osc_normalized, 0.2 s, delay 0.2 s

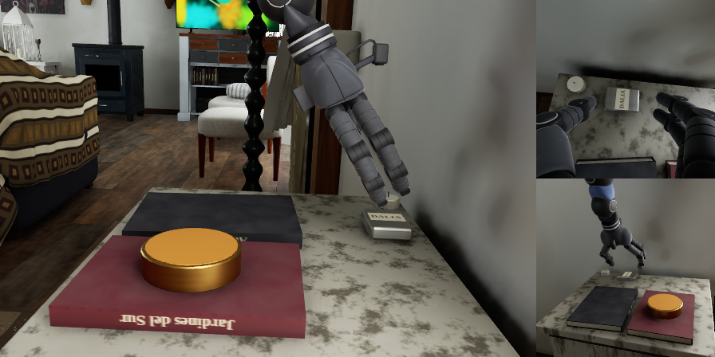R 636 -784 81, 32 -39 -86, -69 -72 6, 98, tips 0 -61 177, 15 60 178, -15 59 178. Camera 99 -1130 238, 67 69 -26, 72 -69 4

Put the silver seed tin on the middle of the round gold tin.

[0.065, -0.036, -0.117, 0.002, 0.001, -0.027, -0.23, 0.000, 0.014, 0.000, 0.000, -0.021, 0.000, 0.000, -0.011, 0.000]
